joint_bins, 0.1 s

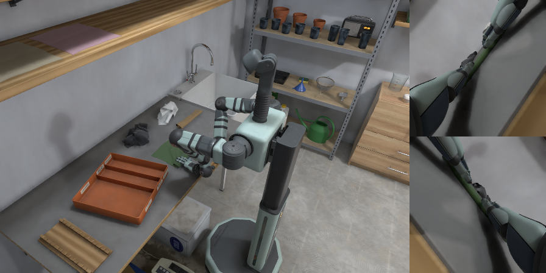R joints 80 6 39 113 64 91 20, 420 -70 817, 44 8 -90, 88 17 44, 26, tips 47 87 62, 23 123 77, 4 129 86, -15 121 82. L joints 87 2 31 116 43 88 9, 415 65 817, 42 -10 -90, -88 19 -43, 25, tips 47 -87 62, 23 -121 81, 3 -129 86, -15 -122 81. Torso joints 787. Base. Camera -281 1060 2039, 40 -67 -62, -85 -53 3

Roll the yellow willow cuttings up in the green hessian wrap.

131 123 123 126 127 124 133 80 128 128 128 128 127 129 128 128 128 128 128 128 130 125 125 126 127 125 131 76 128 128 128 128 128 128 128 128 128 128 128 128 128 128 128 128
